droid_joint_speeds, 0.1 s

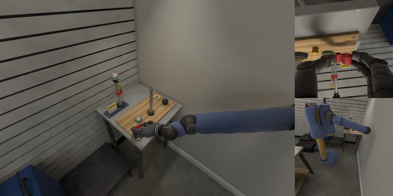R joints 77 34 -107 131 -17 -41 8, 573 158 825, 38 71 -60, -82 56 15, 46, tips 0 -36 176, 15 32 178, -15 32 178. Torso joints 638. Base. Head 11 40. Camera 139 12 1463, 75 15 -65, 20 -98 0

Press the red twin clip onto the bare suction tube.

[-0.63, 0.19, 0.05, -0.06, 1.22, 0.23, -1.24, 0.80, 0.000, 0.000, 0.000, 0.000, 0.000, 0.000, 0.000, 0.000, 0.000, 0.000, 0.000, 0.000, 0.00, 0.00, 0.00]
